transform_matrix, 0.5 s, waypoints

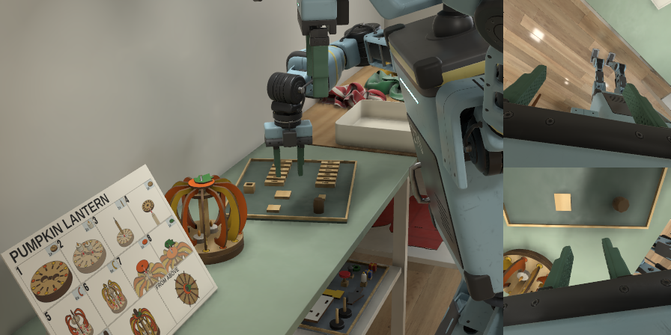R 343 -352 133, 0 0 -100, -100 -6 0, 42. L 323 288 531, 0 0 -100, 0 -100 0, 110. Base. Camera 407 1362 812, 1 -93 -36, -100 0 -5
right matrix: 0.058 -0.998 0.000 0.343 -0.998 -0.058 0.003 -0.352 -0.003 -0.001 -1.000 0.133; gripper: 0.042
left matrix: 1.000 -0.001 0.002 0.323 -0.001 -1.000 0.001 0.288 0.002 -0.001 -1.000 0.531; gripper: 0.110
base: 0.000 0.000 0.000

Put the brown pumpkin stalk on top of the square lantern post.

right matrix: 0.735 -0.678 -0.012 0.288 -0.679 -0.735 -0.003 -0.377 -0.007 0.010 -1.000 0.096
left matrix: 1.000 -0.001 0.003 0.323 -0.001 -1.000 0.001 0.288 0.003 -0.001 -1.000 0.531
